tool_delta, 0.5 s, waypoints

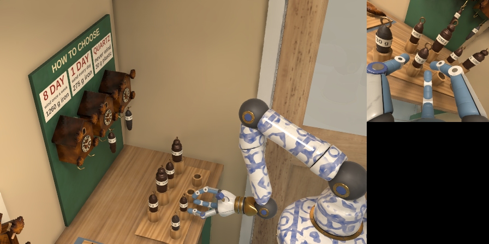R 47 1084 1038, -92 21 33, 34 -1 94, 36, tips 0 -50 146, 12 7 147, -12 7 146. Base. Camera 1161, 0 58 81, 100 0 0

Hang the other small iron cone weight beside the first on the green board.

R500496529493500503486t500508500i493496500m506496500 B501499500
